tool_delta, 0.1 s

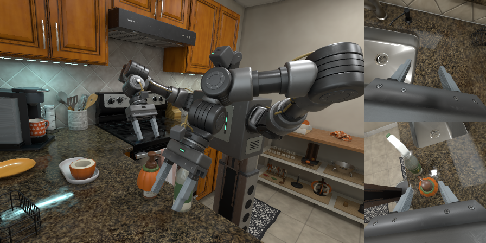R -110 232 709, 39 83 -40, -73 0 -69, 64. L -15 269 393, -40 85 -35, -66 0 75, 70. Base. Camera 480, 2 23 97, 100 -8 0

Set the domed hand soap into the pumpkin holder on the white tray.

R499500505501500498500 L500500500 B500500500
